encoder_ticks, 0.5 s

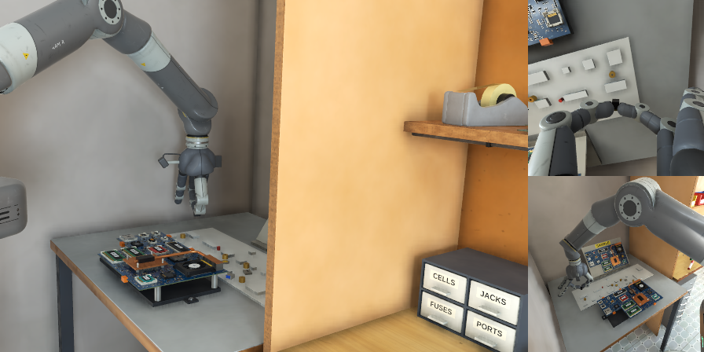R joints -1 56 -7 70 -9 63 -68, 745 -44 74, 1 0 -100, 73 68 1, 5, tips 0 -16 158, 30 116 164, 0 13 160, -30 121 161. Torso joints 780. Base. Camera -464 -777 437, 90 40 -18, 41 -91 4
2042,2685,1964,2848,1945,2760,1272,5,0,-16,158,30,116,164,0,13,160,-30,121,161,780,0,0,2048

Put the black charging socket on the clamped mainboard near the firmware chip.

2144,2559,2138,3085,1804,2640,712,2,0,-15,157,30,121,160,0,11,159,-30,121,161,780,0,0,2048
